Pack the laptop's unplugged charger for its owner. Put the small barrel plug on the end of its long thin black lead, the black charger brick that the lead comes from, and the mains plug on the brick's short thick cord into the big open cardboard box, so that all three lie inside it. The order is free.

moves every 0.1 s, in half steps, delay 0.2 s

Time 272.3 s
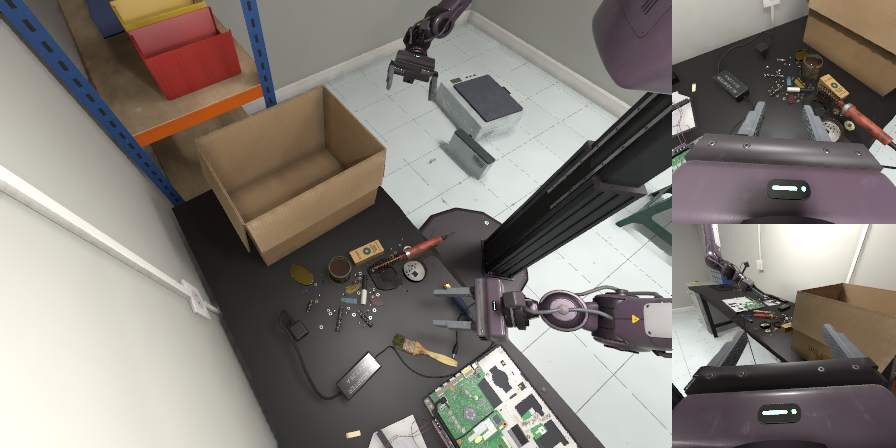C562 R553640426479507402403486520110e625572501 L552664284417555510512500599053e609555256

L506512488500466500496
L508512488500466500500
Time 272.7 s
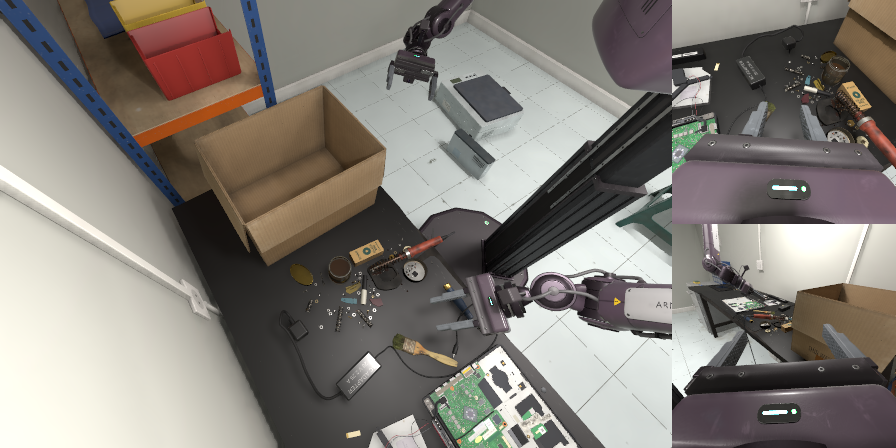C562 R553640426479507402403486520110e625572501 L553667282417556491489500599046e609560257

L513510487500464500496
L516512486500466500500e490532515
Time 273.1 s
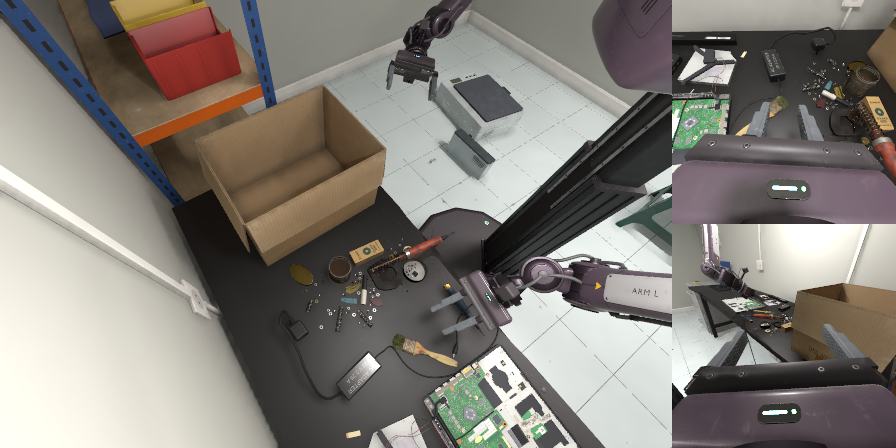C562 R553640426479507402403486520110e625572501 L556670278424556467459499591039e607568260

L524516483500464500496
L527518482500466500500
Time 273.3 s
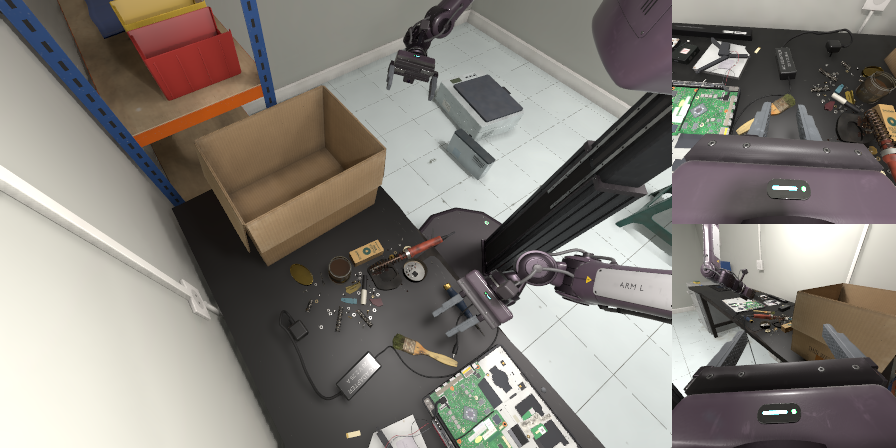C562 R553640426479507402403486520110e625572501 L557671277428556459450500587036e607570261

L525520481500464500500
L525524481501464498500
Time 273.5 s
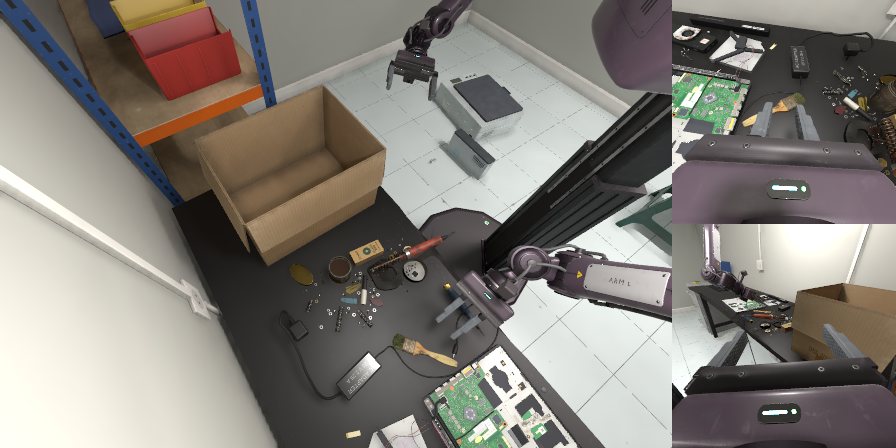C562 R553640426479507402403486520110e625572501 L560674275436556447436500577032e607575264

L526528480504466496500
L528532480507468495500
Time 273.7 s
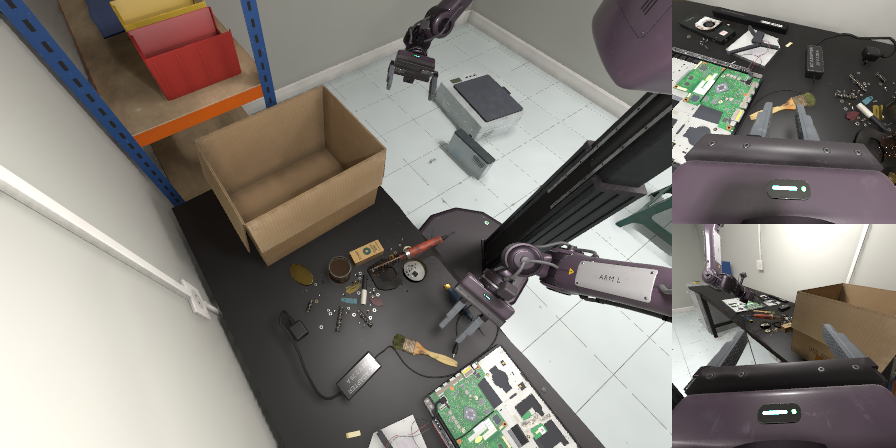C562 R553640426479507402403486520110e625572501 L562676273442556441429500570032e607576264

L529536479510470494497
L527534482513476493500
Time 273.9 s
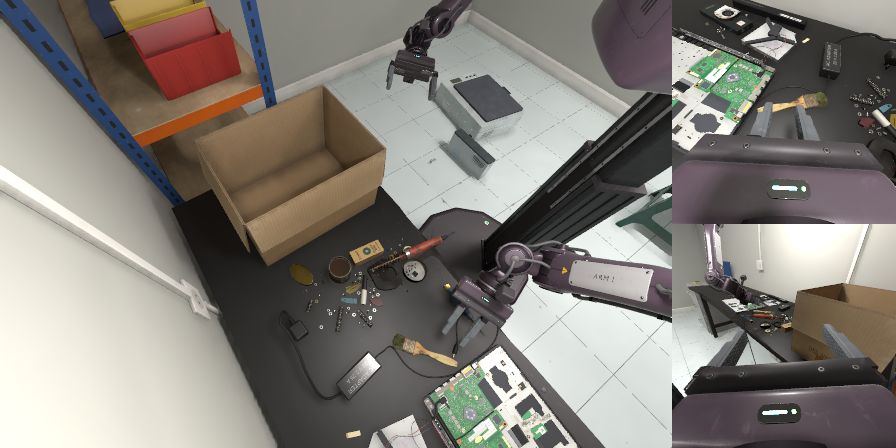C562 R553640426479507402403486520110e625572501 L565680271451559435420500560032e608578265

L522528484510480494500
L516520490507486495500
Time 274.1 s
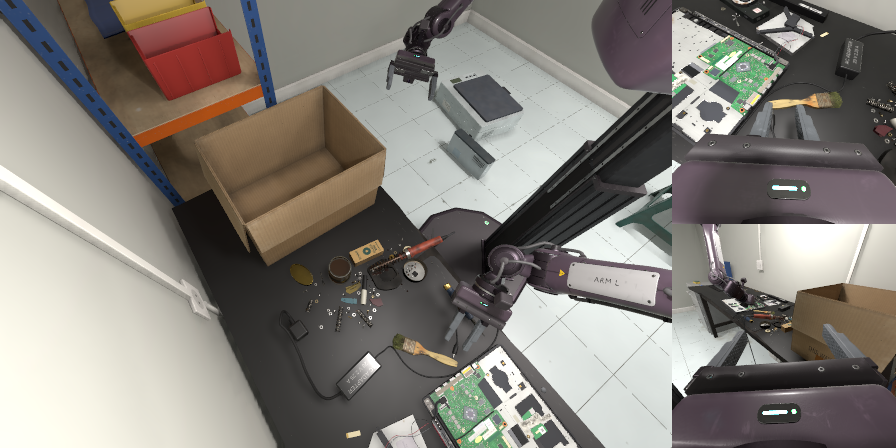C562 R553640426479507402403486520110e625572501 L568684268460562433414500551032e611578264

R502500501 L510514494506492496500
L505506498504496497500
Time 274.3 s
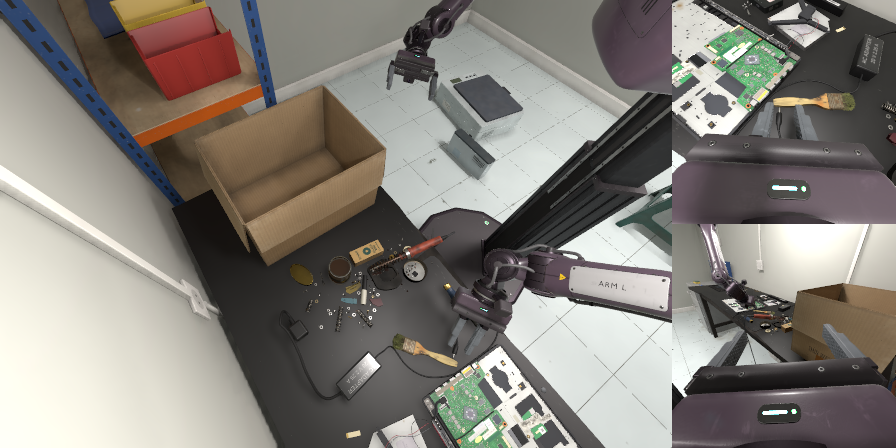C562 R553640426479507402403486520110e625572501 L570687267465565432411500545029e615578263

hold
hold
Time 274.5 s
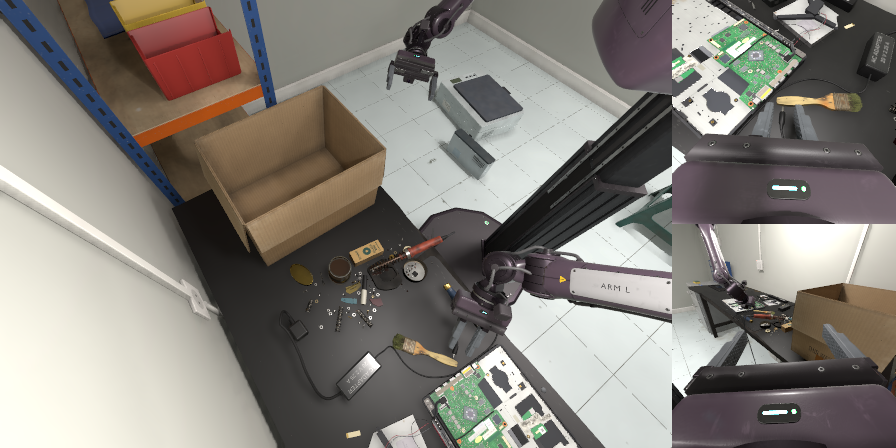C562 R553640426479507402403486520110e625572501 L571688266468567433410500543029e618578263

hold
hold
hold
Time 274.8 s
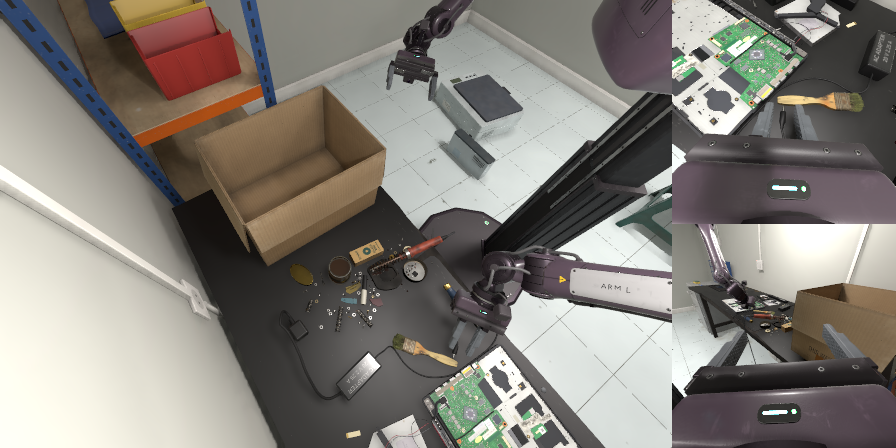C562 R553640426479507402403486520110e625572501 L571688266468567433410500543029e618578263

hold
L504498502
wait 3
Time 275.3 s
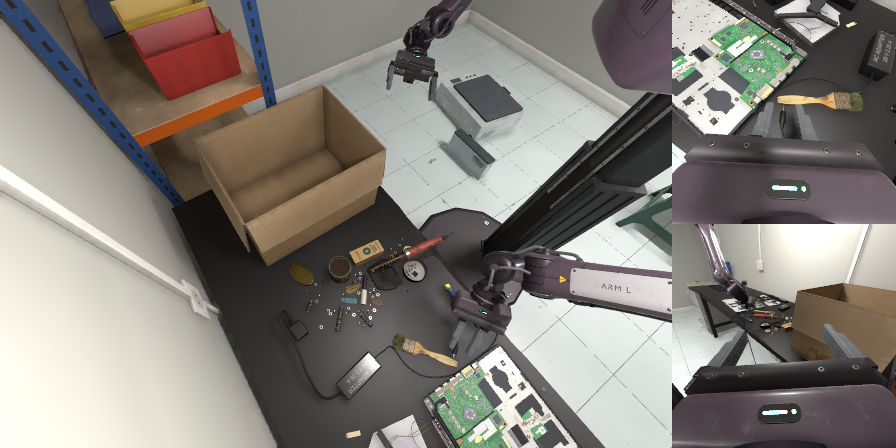C562 R553640426479507402403486520110e625572501 L571688266468567433410500543029e618578263

L503502499
L503506499
L504508502500502500500
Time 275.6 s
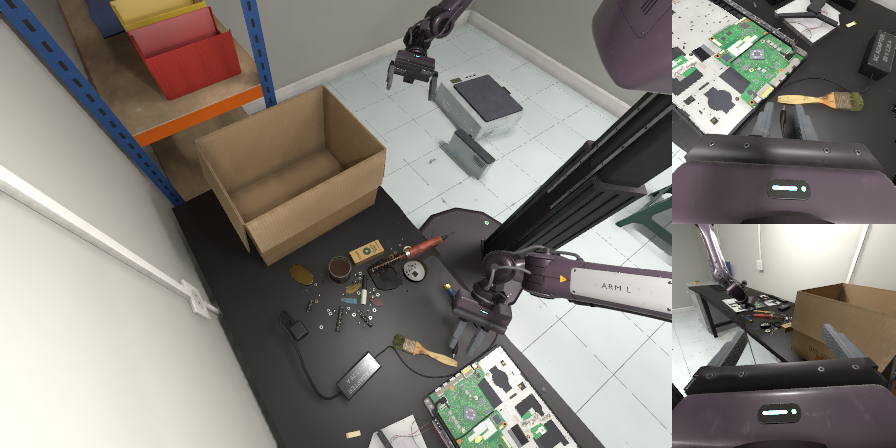C562 R553640426479507402403486520110e625572501 L571688266468567433410500543029e618578263

L504508502
L506508501499502502500
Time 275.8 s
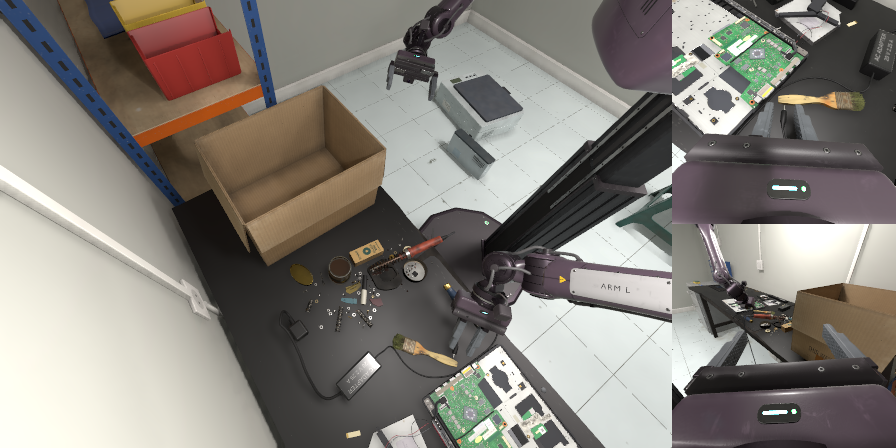C562 R553640426479507402403486520110e625572501 L571689266468567433410500543029e618579263

L506510501
L504510500500502500500
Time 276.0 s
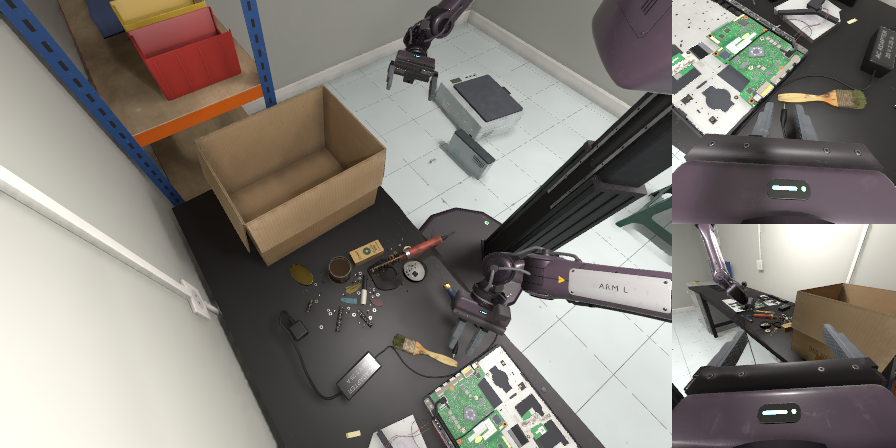C562 R553640426479507402403486520110e625572501 L571690266468567433410501544029e618579263

L503508499
L502508501
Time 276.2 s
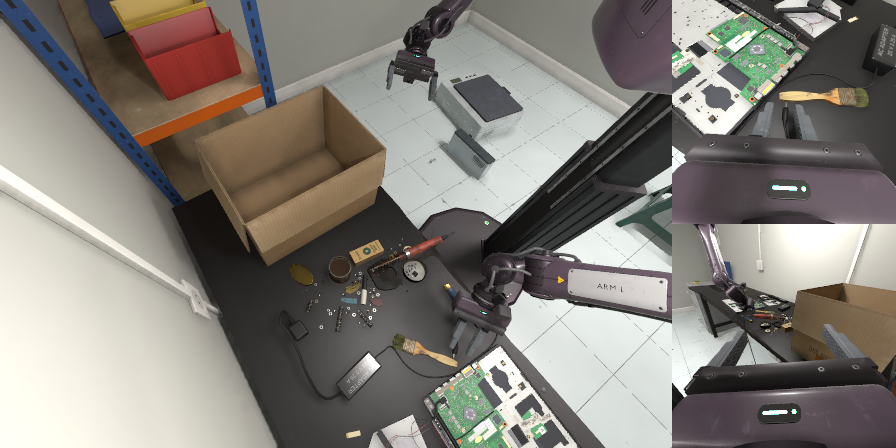C562 R553640426479507402403486520110e625572501 L572691266467566433410500544029e618580264

L502510501
L502510501
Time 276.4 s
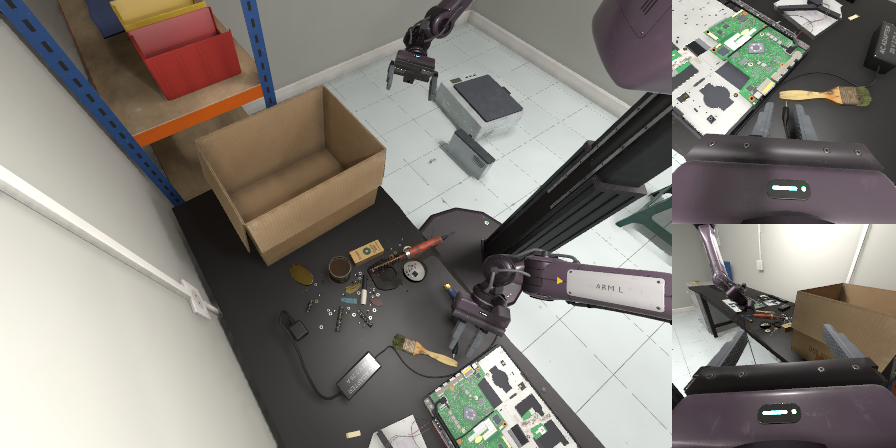C562 R553640426479507402403486520110e625572501 L572692266467567433411500545029e618581264

L503508499
L502508501
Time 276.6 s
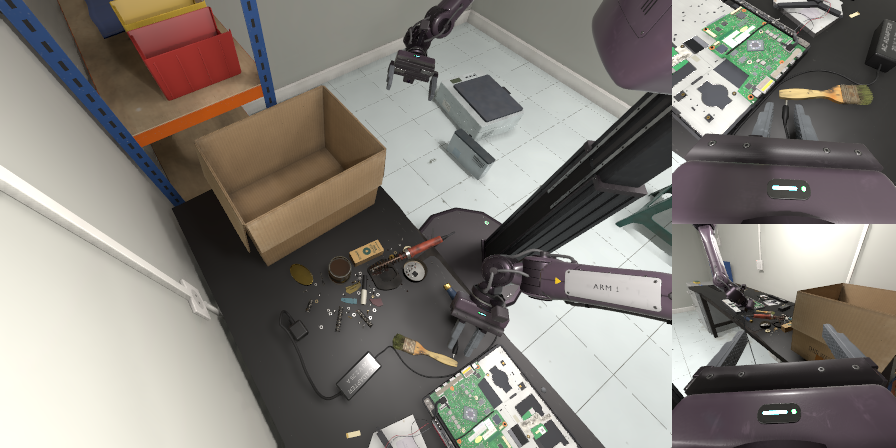C562 R553640426479507402403486520110e625572501 L572693266467567433411500545029e618582265

L502508501
L502498501
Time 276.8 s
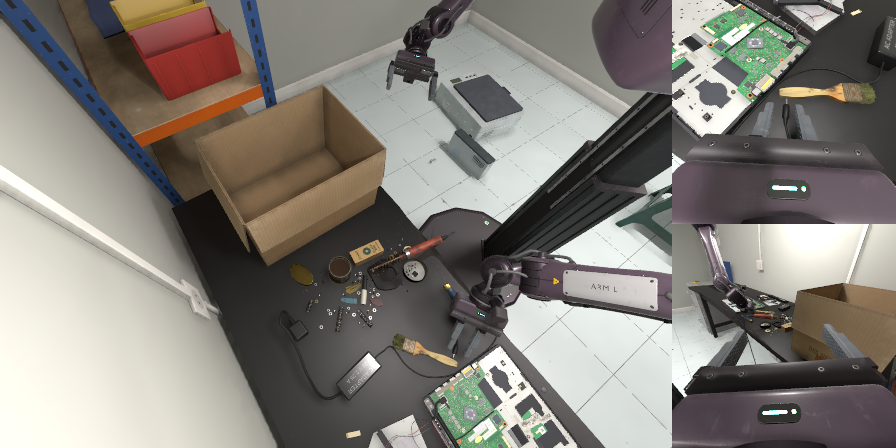C562 R553640426479507402403486520110e625572501 L572695266467567433411500545029e618583266

hold
hold
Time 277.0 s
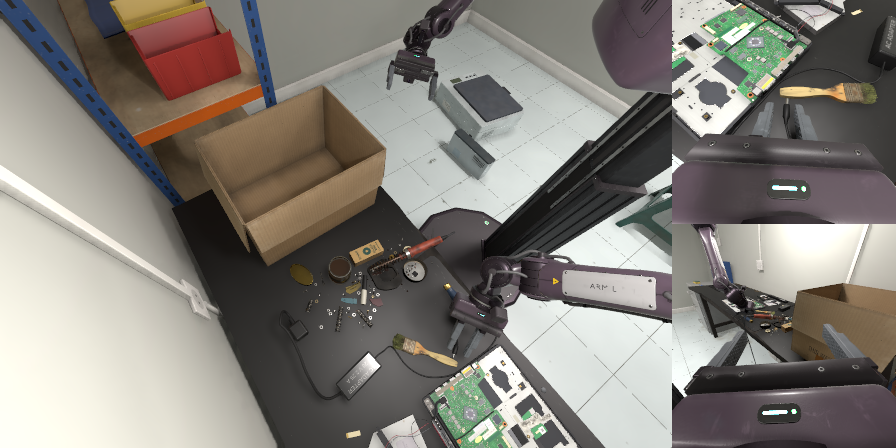C562 R553640427479507402403486520110e625572501 L572695266467566433410500545029e618583266

hold
hold
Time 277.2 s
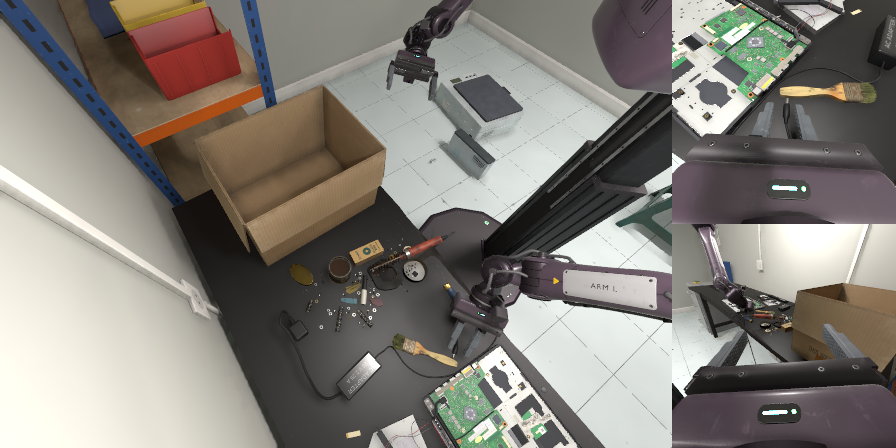C562 R553640427479507402403486520110e625573501 L572694266467566433411500545029e618583266

hold
L502500501500500500471
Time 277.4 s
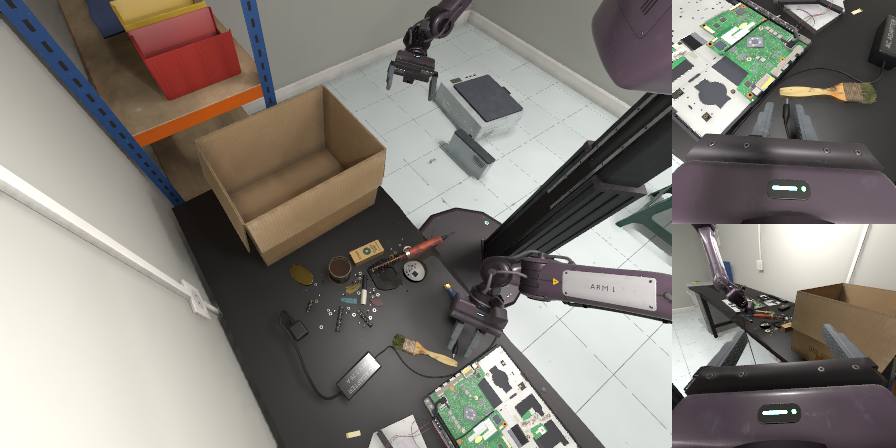C562 R553640426479507402403486520110e625572501 L572695266467567433411500545029e618583266

hold
hold
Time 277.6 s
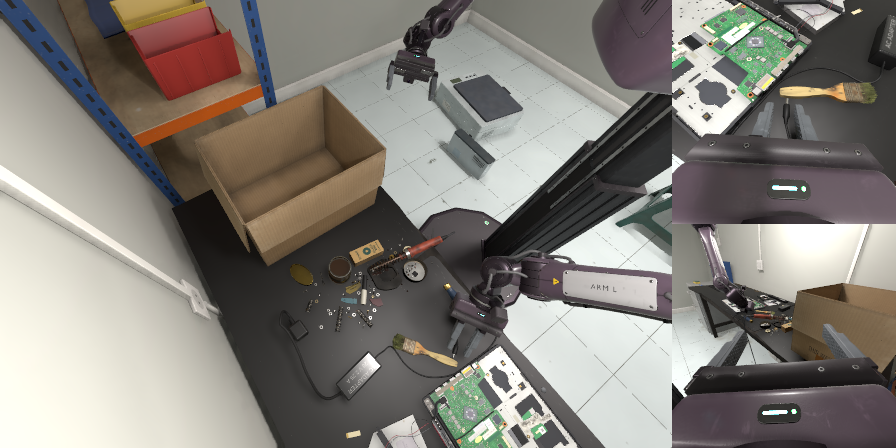C562 R553640426479507402403486520110e625572501 L572694266467567433411500545029e618583266

hold
hold
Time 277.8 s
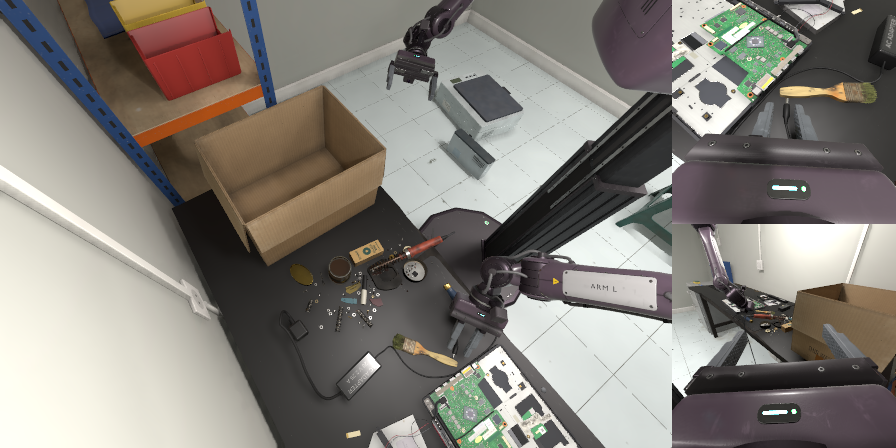C562 R553640426479507402403486520110e625572501 L572695266467567433411500545017e618583266

hold
hold
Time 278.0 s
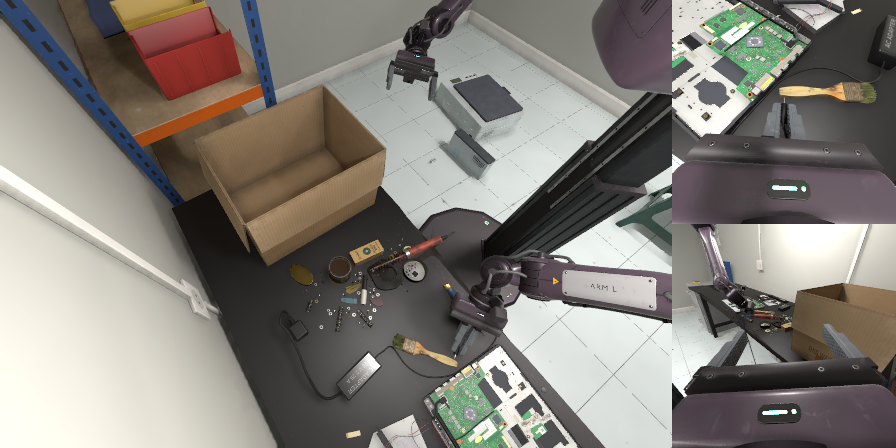C562 R553640426479507402403486520110e625572501 L572695266467567433411500545009e618583266

hold
L504490502
L507480504
L510462507499498502500
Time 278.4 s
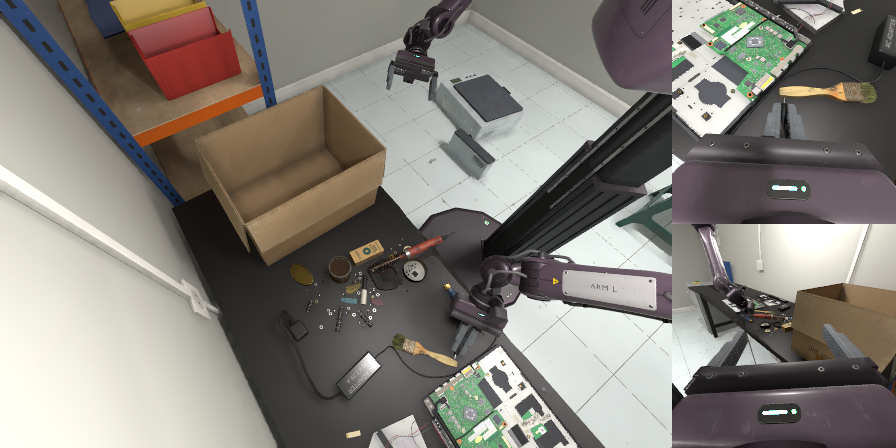C562 R553640426479507402403486520110e625572501 L572695266467567433411500545009e618583266

L513446509496498503500
L512426511495498502500
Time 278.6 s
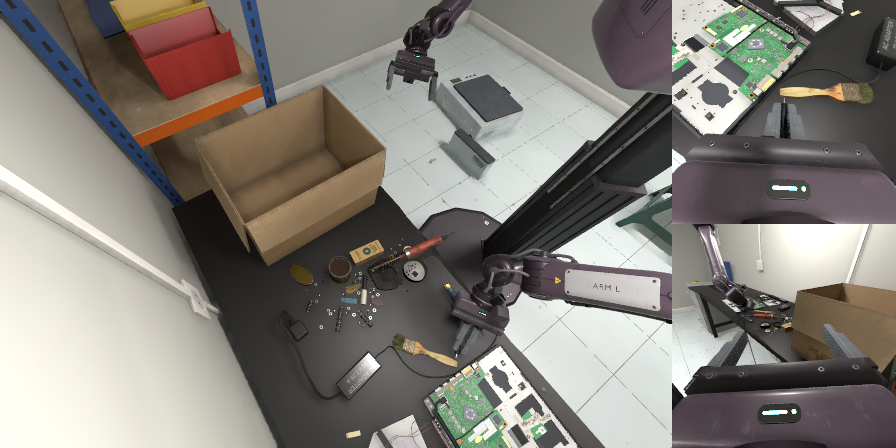C562 R553640426479507402403486520110e625572501 L572693267467567433411500545009e618581265

L512412513495498502500
L508416511496498503500
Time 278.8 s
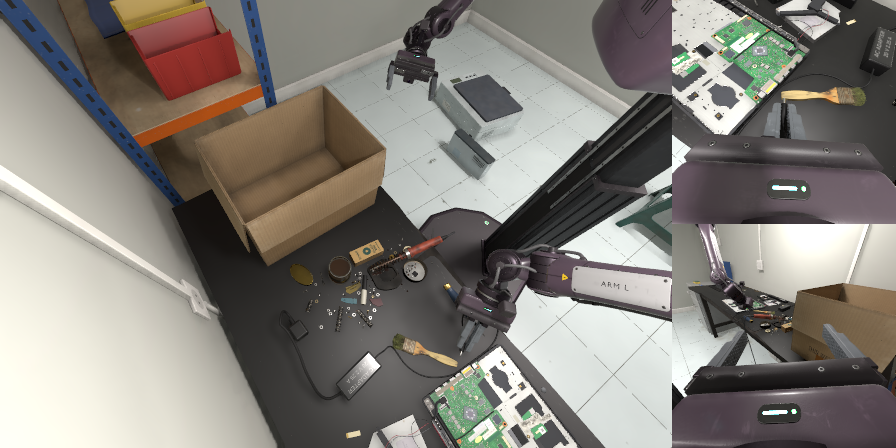C562 R553640426479507402403486520110e625572501 L574687268467566433410500544009e617578263

L505426507496498503500
L503432504495498502500
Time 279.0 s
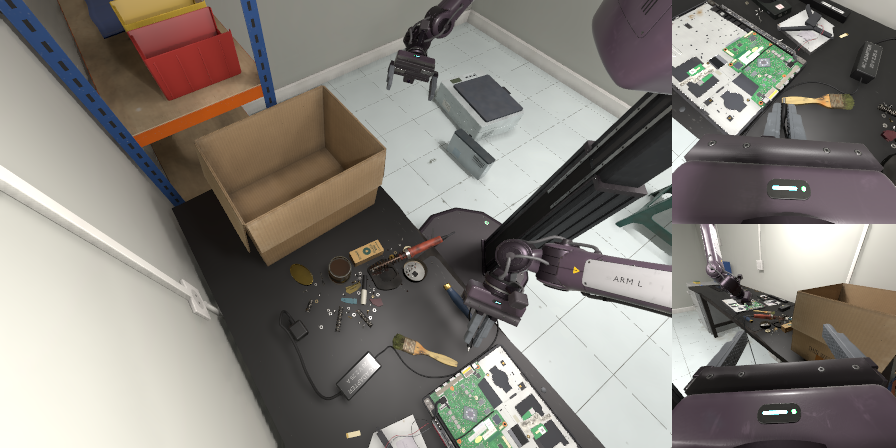C562 R553640426479507402403486520110e625572501 L575675270467565431410500543009e612569259

L497448501495500502500
L496466500497504501500
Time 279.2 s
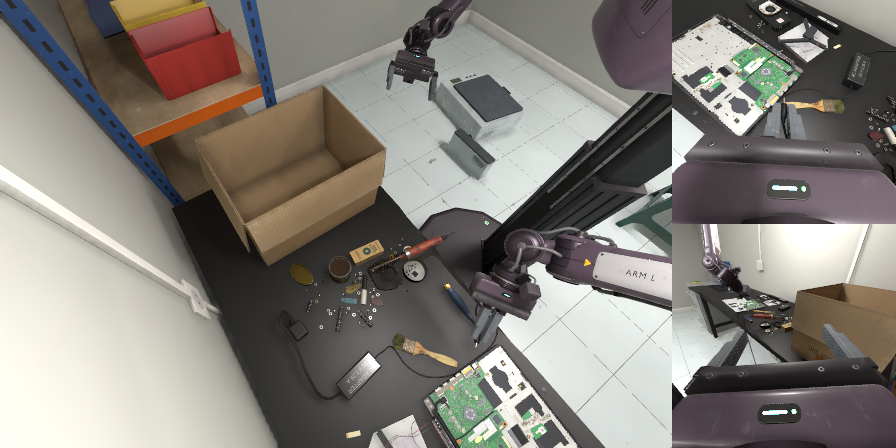C562 R553640426479507402403486520110e625572501 L575669270467564431410500543009e610566259

L498476499500504500500
L500476500500504500500
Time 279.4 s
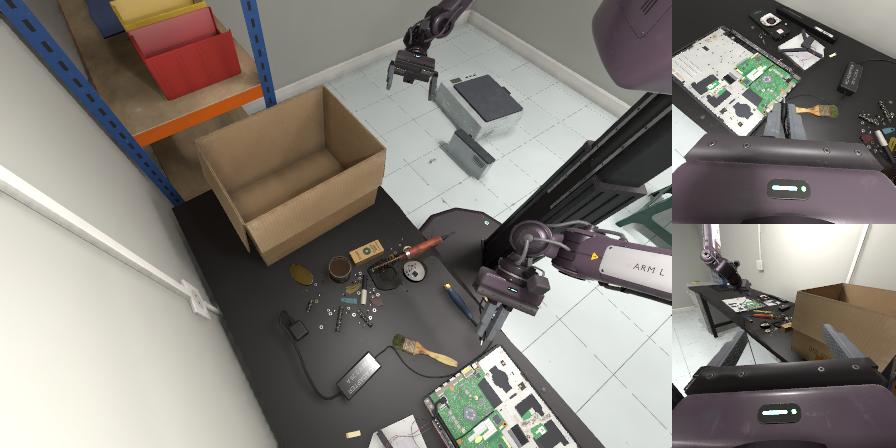C562 R553640426479507402403486520110e625572501 L575663271467562429410500543009e607561258

L497476501500506500500
L495476502
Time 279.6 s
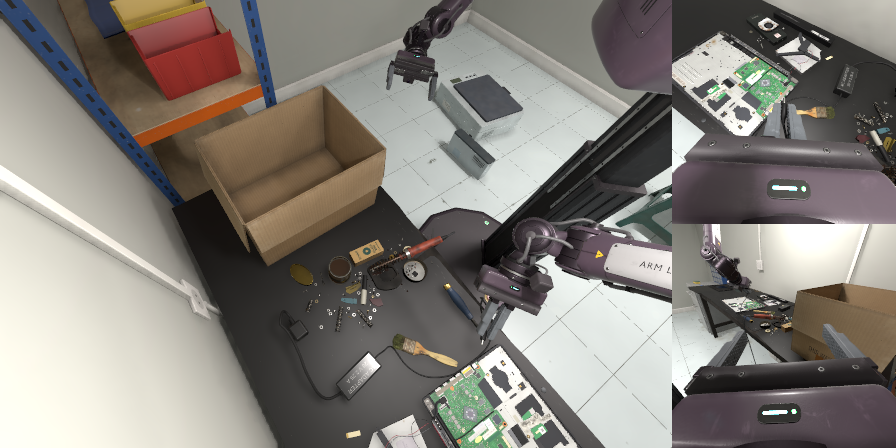C562 R553640426479507402403486520110e625572501 L574661270465562430410500544009e606558258

L499478502500504500500
L499476502500506500500e502470496
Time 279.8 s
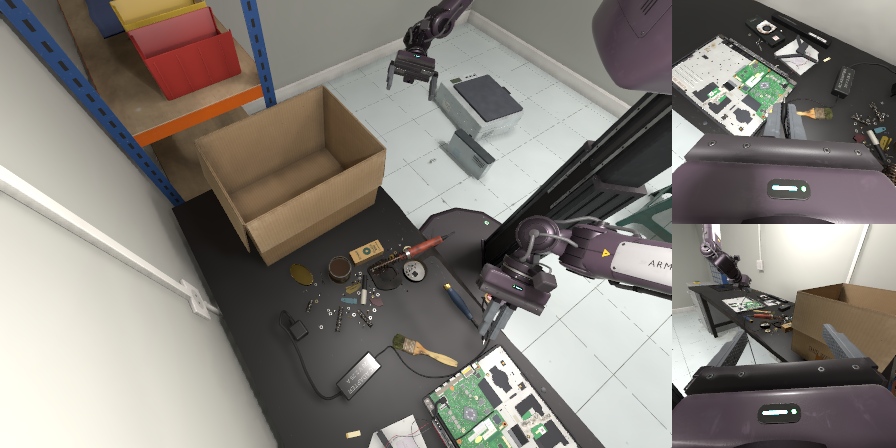C562 R553640426479507402403486520110e625572501 L574658270464563431411500546009e606555257

L497476501e494474495
L492466498502508501500e504478496
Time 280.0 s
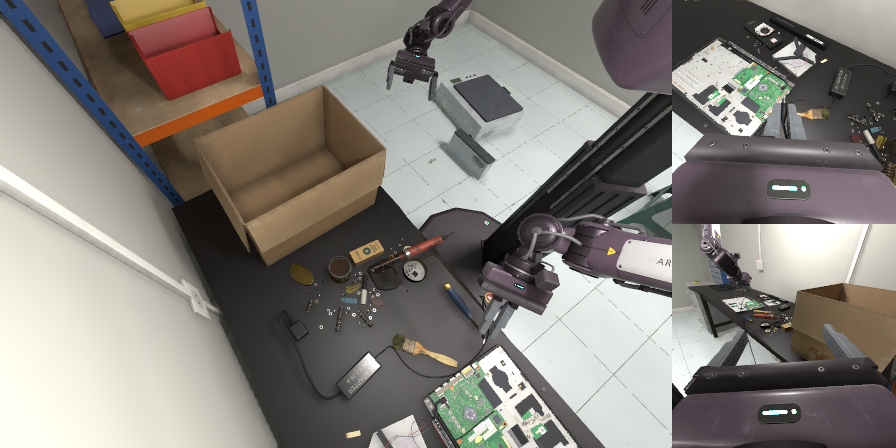C562 R553640426479507402403486520110e625572501 L573655270463563431412501548009e606551256

L482454495504516497500e528474489
L472446493501522498500e565460481
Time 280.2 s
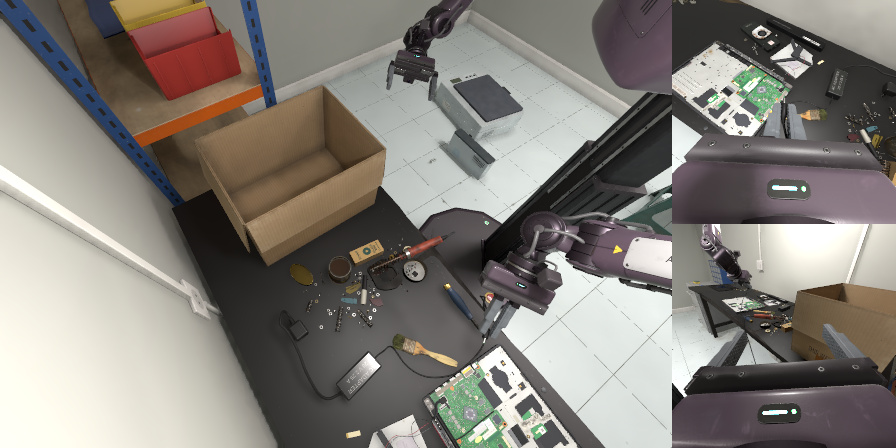C562 R553640426479507402403486520110e625572501 L572652270462563433413500550009e607549256

L463440488503526499500e607450483
L452430485503528499500e641446491
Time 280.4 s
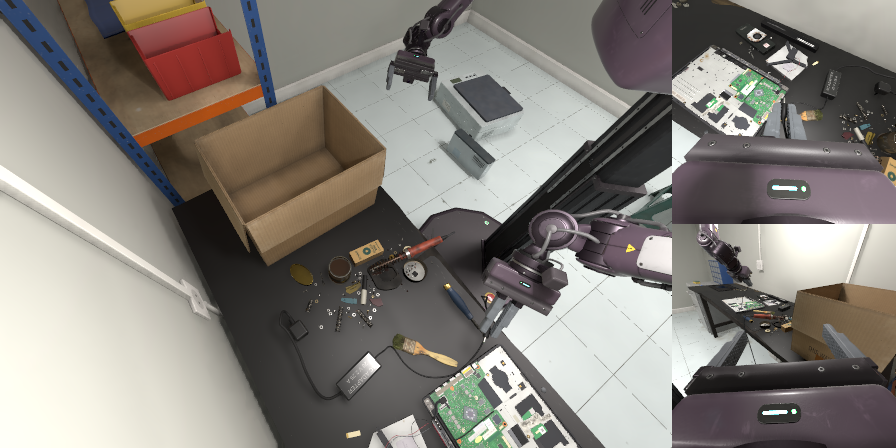C562 R553640426479507402403486520110e625572501 L570649270459564435416500554009e609547255

L444424487504530500500e655458504
L445420485503532499500e636474519
